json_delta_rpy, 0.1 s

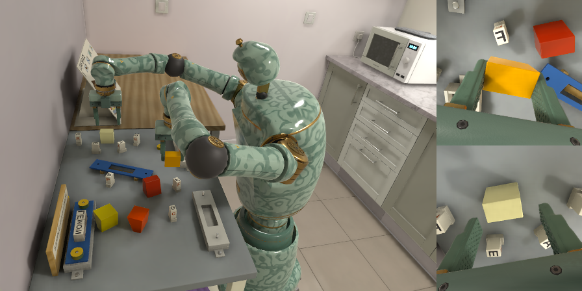R 664 -189 90, -1 2 -100, -100 -8 1, 66. L 432 94 119, 1 2 -100, 100 -2 1, 49. Base. Camera 494 915 689, -21 -82 -53, -98 17 11

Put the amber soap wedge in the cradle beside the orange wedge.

{"right": {"position": {"x": 2.1, "y": -0.4, "z": -3.6}, "rotation": {"roll": -0.1, "pitch": -0.2, "yaw": -0.1}}, "left": {"position": {"x": -7.7, "y": -25.7, "z": -0.4}, "rotation": {"roll": 0.0, "pitch": -0.1, "yaw": 0.8}, "grip": 0.41}}
